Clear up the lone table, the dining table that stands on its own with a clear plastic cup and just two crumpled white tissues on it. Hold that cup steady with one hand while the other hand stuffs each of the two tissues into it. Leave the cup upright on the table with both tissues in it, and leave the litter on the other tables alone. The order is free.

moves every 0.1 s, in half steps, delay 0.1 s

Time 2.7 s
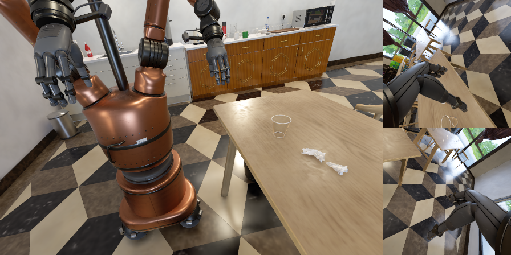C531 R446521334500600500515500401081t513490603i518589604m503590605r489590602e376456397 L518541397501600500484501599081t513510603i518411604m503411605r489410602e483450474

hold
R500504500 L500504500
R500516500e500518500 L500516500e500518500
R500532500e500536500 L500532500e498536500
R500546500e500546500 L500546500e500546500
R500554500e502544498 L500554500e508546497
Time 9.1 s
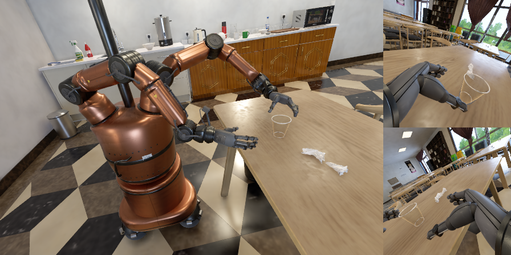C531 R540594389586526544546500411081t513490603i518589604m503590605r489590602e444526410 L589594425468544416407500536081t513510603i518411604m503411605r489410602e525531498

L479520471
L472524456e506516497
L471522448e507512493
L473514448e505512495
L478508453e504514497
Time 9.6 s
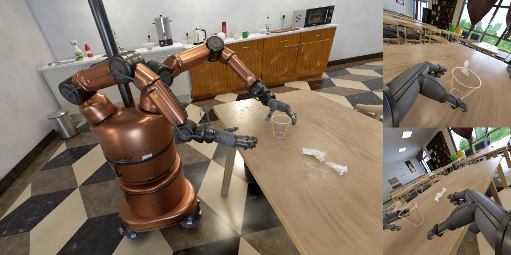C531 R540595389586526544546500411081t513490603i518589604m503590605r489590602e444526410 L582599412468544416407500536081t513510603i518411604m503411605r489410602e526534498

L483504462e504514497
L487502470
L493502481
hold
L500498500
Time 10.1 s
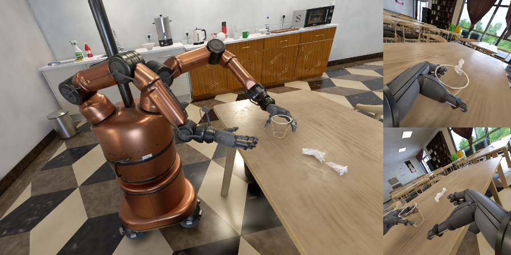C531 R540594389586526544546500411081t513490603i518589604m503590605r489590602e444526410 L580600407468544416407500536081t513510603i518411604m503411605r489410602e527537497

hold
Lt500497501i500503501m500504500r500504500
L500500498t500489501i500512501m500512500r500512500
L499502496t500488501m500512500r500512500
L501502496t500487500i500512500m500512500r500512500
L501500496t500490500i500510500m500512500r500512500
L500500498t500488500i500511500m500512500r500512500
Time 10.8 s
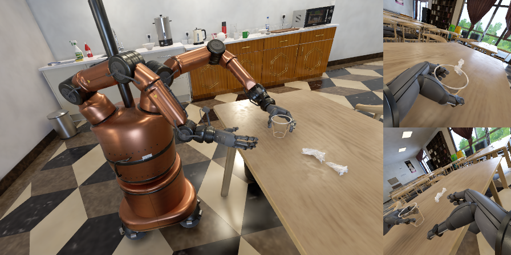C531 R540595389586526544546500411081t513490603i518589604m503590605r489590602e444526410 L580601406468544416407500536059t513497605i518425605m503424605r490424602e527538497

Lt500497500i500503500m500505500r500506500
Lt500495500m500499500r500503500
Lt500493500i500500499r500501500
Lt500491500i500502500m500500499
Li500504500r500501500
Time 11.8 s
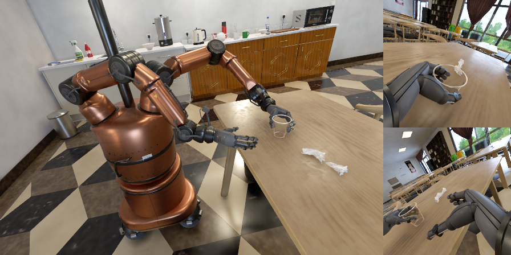C531 R540595389586526544546500411081t513490603i518589604m503590605r489590602e444526410 L580601406468544416407500536047t513490604i518430605m503430605r489431602e527538497

L483480493
L465480486
L450486480
L441494478
L439498478
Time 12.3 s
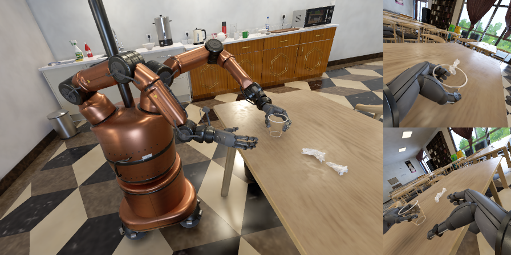C531 R540594389586526544546500411081t513490603i518589604m503590605r489590602e444526410 L570597402468544416406500535047t513490604i518431605m503430605r489431602e523539503

L446504479
L454508482
L467512487
L481516493
L491512497
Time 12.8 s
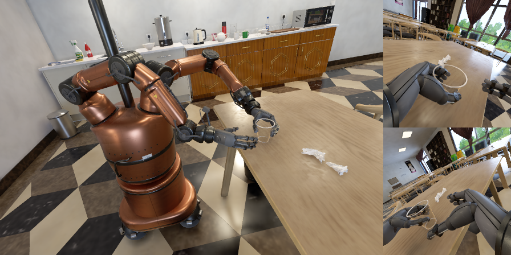C531 R540595389586526544546500411081t513490603i518589604m503590605r489590602e444526410 L560600398468544416406500535047t513490604i518431605m503430605r489431602e519552508

L498506498
hold
hold
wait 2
L501500504t500497500i500502500m500501500
L501500506t500499500i500501500m500501500r500501500
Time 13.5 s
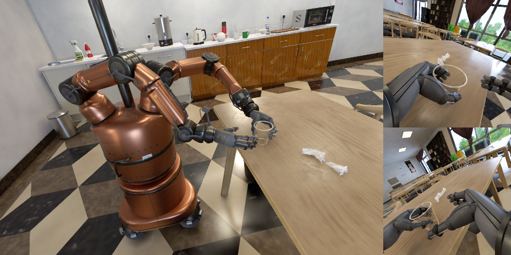C531 R540595389586526544546500411081t513490603i518589604m503590605r489590602e444526410 L560601397468544416407500536047t513490604i518431605m503430605r489431602e519552508

Lt500502500i500498500m500498500r500498500
Lt500504500i500496500m500496500r500496500
L500498502t500509500i500491500m500491500r500491500
L503498504t500514500i500487500m500488500r500487500
L503500506t500511500i500490500
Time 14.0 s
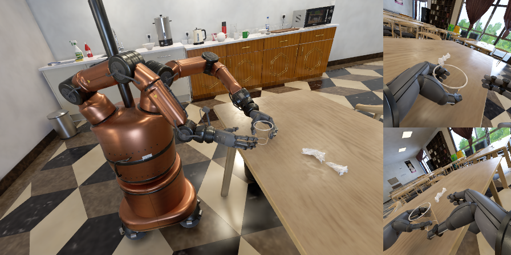C531 R540595389586526544546500411081t513490603i518589604m503590605r489590602e444526410 L560601398468544416407500535064t513499604i518422606m503422605r489422603e519551508

L504500510t500506500
L508496523
L514494536
L521490549506494499500
L528484554512488500500
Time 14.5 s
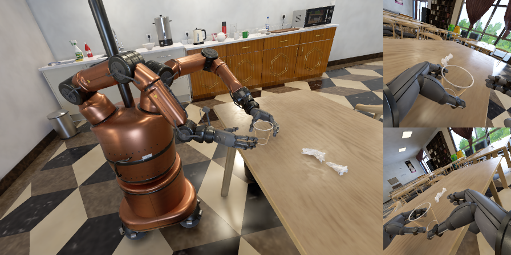C531 R540595389586526544546500411081t513490603i518589604m503590605r489590602e444526410 L563600404468544416406500535076t513505604i518416605m503417605r489417602e518544510

L532472541518482501500
L534460520523476502500
L534452498527474501500e494480503
L534448484526474499500e506488491
L532452474526474499500e520486474
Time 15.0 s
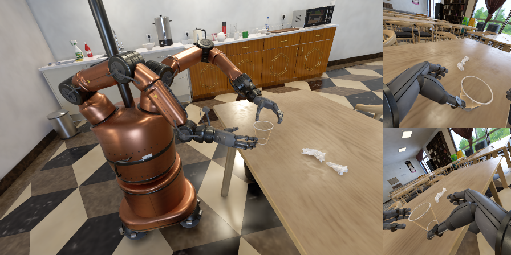C531 R540594389586526544546500411081t513490603i518589604m503590605r489590602e444526410 L572591411484560422401493515075t513505604i518416605m503417605r489416602e516535511

L532460464524474500500e533482456
L531472454524474500500e544480437
L529484446527474501500e549478422
L526492443527474501500
L524500441526472499500
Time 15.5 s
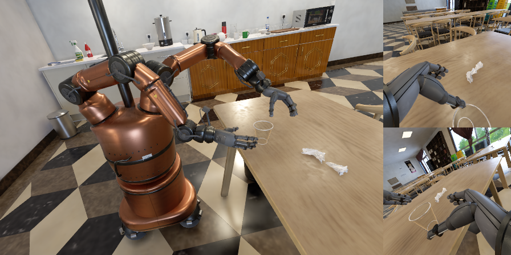C531 R540595389586526544545500411081t513490603i518589604m503590605r489590602e444526410 L581584400500577436401491490075t513505604i518416605m503417605r489416602e527529494

L522506441526472499500
L522510439526474499500
L522518441524474500500
L521524446524474500500
L516528454522476500500
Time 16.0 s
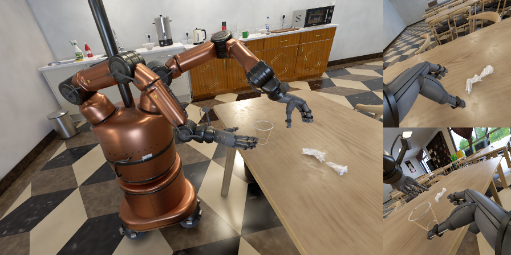C531 R540595389586526544545500411081t513490603i518589604m503590605r489590602e444526410 L588588384513591460408496462075t513505604i518416605m503417605r489416602e536528465

L512526463520480500500
L506516479512488500500
hold
hold
hold
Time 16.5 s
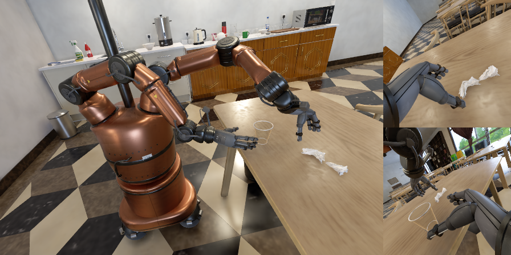C531 R540594389586526544546500411081t513490603i518589604m503590605r489590602e444526410 L590592379516594470412500453075t513505604i518416605m503417605r489416602e538532453

R520510511 L503522493t500494500i500506500m500505500r500505500
R542522521 L508544488i500511500r500510500
R558526528 L510554488m500505500
R562524530 L508550490t500495500i500503500m500505500r500504500
R558516528 L505538491t500495500i500501500m500505500r500502500
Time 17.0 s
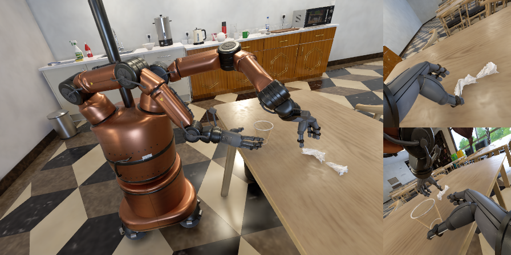C531 R551599394586526544546500411081t513490603i518589604m503590605r489590602e448537414 L592603377516594470412500453061t513498604i518427606m503422605r489426602e539539450

R551510526 L503528495t500496500i500501500m500501500
R540504519 L502516498t500494500i500505500m500501500
R529502515 L500504500t500498500i500501500m500501500
R516500509 Lt500493500i500502500m500504500
Lt500502500i500498500m500502500
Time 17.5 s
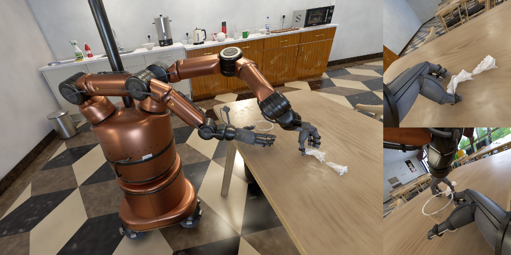C531 R561601399586526544546500411081t513490603i518589604m503590605r489590602e450546418 L593607376516594470412500453053t513493604i518429606m503425605r489426602e539541448

hold
hold
Rt500511501i500489501m500488500r500488500 L500502500t500496500i500504500m500505500r500505500
R500498500i500488501 L500504500t500495500i500504500
R500500502t500512501i500487501m500488500r500489500 L500504498i500504500m500505500
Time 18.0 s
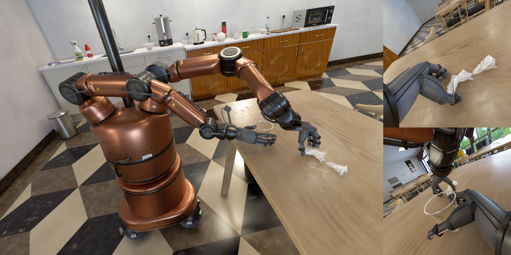C531 R561601399586526544546500411071t513497605i518580606m503581605r490581602e450546418 L593607376516594470412500453048t513491605i518430606m503431605r489430602e539542448

R500500502t500511500i500489500m500488500r500489500 Lt500496500i500504500m500505500r500505500
Rt500512500i500489500m500488500r500488500 Lt500496500i500505500m500505500r500505500
Rt500511500i500490500m500488500r500489500 Lt500496500i500505500m500505500r500505500
Rt500501500i500501500m500501500r500496500 Lt500496500i500505500m500505500r500506500
Rt500505500i500500499m500502500 Lt500496500i500506500m500505500r500505500
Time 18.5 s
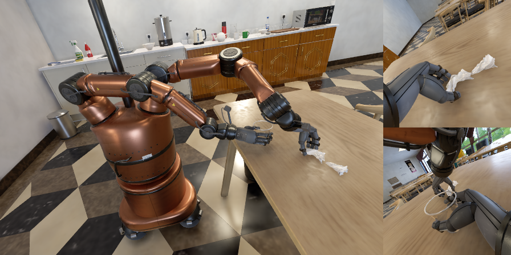C531 R561601400586526544546500411049t513507605i518569606m503568606r490568602e450547418 L593607376516594470412500453037t513486605i518436606m504437605r489436602e539542448

Ri500501500 Lt500496500i500506500m500505500r500506500
Rt500507500i500497500m500498500 Lt500496500i500506500m500505500r500506500
Ri500495500m500497499 Lt500496500i500506500m500505500r500506500
Lt500495500i500507500m500505500r500506500
Lt500495500i500507500m500505500r500506500
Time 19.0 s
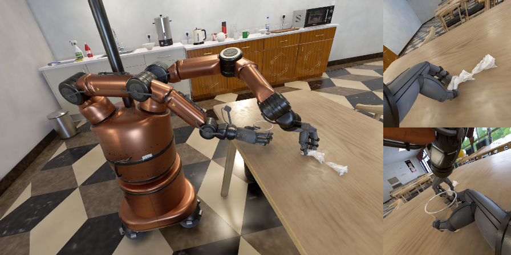C531 R561601400586526544546500411048t513509605i518569605m503569605r489569602e450547418 L593607376516594470412500453023t513481605i518445606m504445605r489446603e539542448

Rt500506500 Lt500494500i500507499m500505500r500506500
Rr500498500 Lt500494500i500508499m500505500r500506500
Lt500494500i500508499m500505500r500506500
Lt500493500m500505500r500506500
Lt500492499i500507499m500505499r500506499
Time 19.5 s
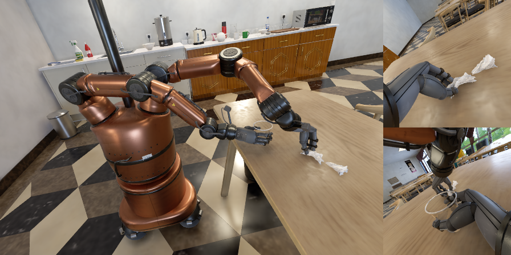C531 R561601400586526544546500411047t513509605i518569605m503569605r489568602e450547418 L593607376516594470412500453012t512476605i518452606m504451606r489454603e539542448

Lt500491499i500507499m500506500r500506499
L498496500t501491499m500506500r500506500
L498476500t501496499i499507498m500506500r500504500
L498454502i499507498m500508499
L498434502509502503500t501490498m500504498
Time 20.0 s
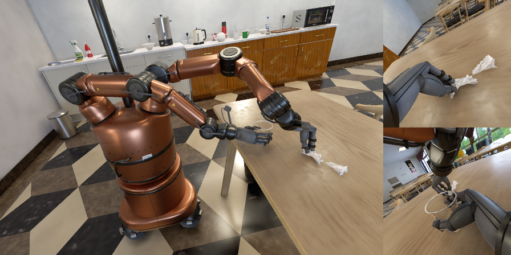C531 R561601400586526544546500411047t513510605i518569605m503569605r489568602e450547418 L592603376516594470412500453005t512474606i518457606m503457607r489462602e539539449

L495426505517506505500t501486497i499506498m500504497
L489426506524508508500i499505498
Rt499505499 L486436511528508509500t501487496
L489460506519506507500i499505498
Lm501505498
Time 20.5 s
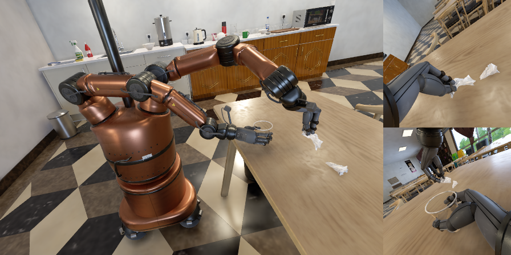C531 R561601400586526544546500411047t513510605i518569605m503569605r489568602e450547418 L590587378509599486409502458000t512470605i518459605m503456607r489462602e536528446

hold
hold
hold
hold
hold
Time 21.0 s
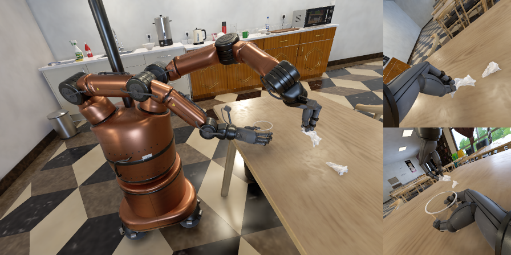C531 R561601400586526544546500411047t512510604i518569605m503569605r489568602e450547418 L590586378508599487409502459000t512470605i518458605m503456607r489462602e536528446

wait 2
L482486515514502502500
L464472529531504505500
L455464534538504506500
L455466534538504508500
L458470536538504508500
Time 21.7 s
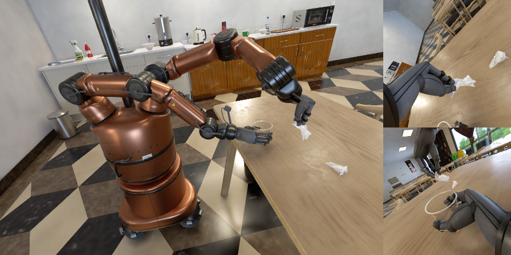C531 R561601400586526544546500411047t512510604i518569605m503569605r489568602e450547418 L582581384505600508408507462000t512470605i518458605m503456607r489462602e534522444

L456474536538504508500
L454480537538504506500
L454486537538504506500e488474488
L452494539538504508500e485470484
L452504539536504508500e489482486
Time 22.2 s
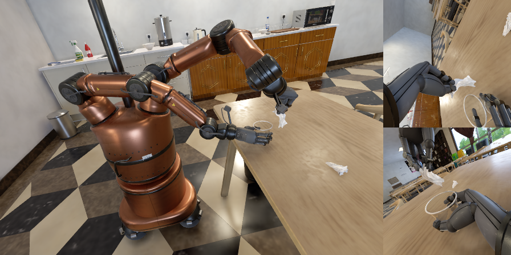C531 R561601400586526544546500411047t512510604i518569605m503569605r489568602e450547418 L568575396498589545405513471000t512470605i518458605m503456607r489462602e531515441

L456524536531504505500
L462542529523502504500
L478554512
L489558498
L496550489500500500500
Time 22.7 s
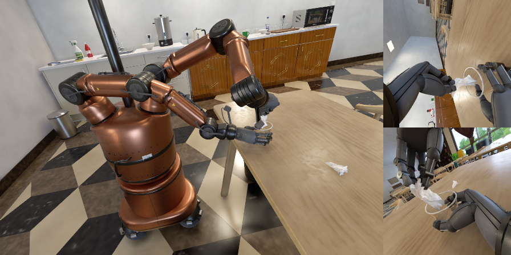C531 R561601400586526544546500411047t512510604i518569605m503569605r489568602e450547418 L560585402496581559404514475000t512470605i518458605m503456607r489462602e533520438

L496536489
L497518492
hold
hold
Rt501506500m500499501r500498499
